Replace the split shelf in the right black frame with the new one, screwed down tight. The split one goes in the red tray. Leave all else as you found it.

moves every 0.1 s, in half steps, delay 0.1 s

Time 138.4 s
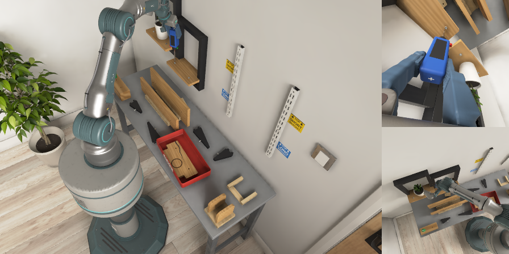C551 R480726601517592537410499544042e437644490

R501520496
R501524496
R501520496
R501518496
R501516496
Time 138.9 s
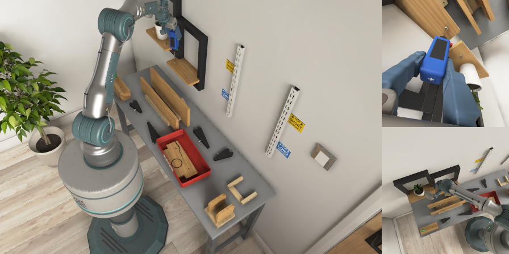C551 R480728600518591538410500544042e437644490

R499514496
hold
hold
R499512496
hold
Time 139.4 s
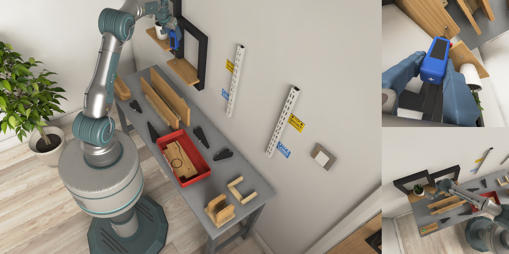C551 R480728601518591537410500544042e437645490

R499512494500502502500
hold
hold
hold
hold
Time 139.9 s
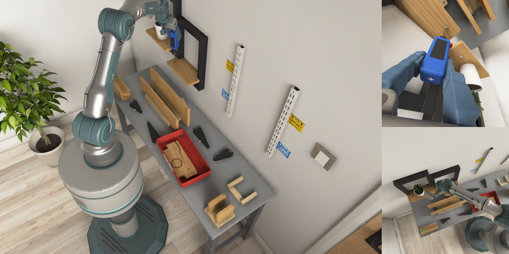C551 R480729600518591538410500544042e437644490

R499512496
hold
hold
hold
hold
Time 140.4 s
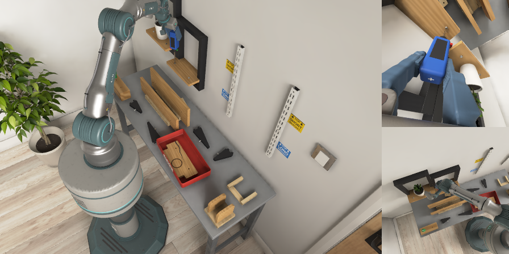C551 R480729601518591538410500544042e437645490

hold
R499512496
hold
hold
hold
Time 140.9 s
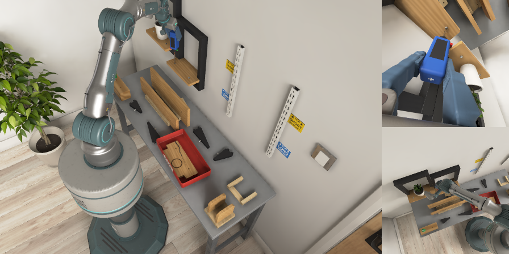C551 R480729601518591537410500544042e437645490

hold
R499512496
hold
R499512496500502502500
hold
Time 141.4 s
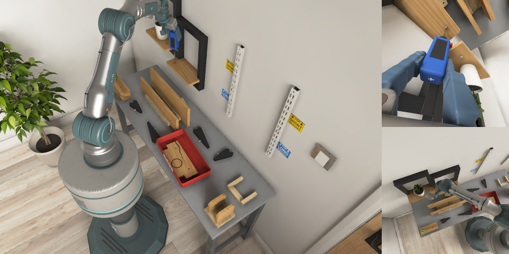C551 R480729601518591537410500544042e437645490

hold
hold
hold
R499512496
hold
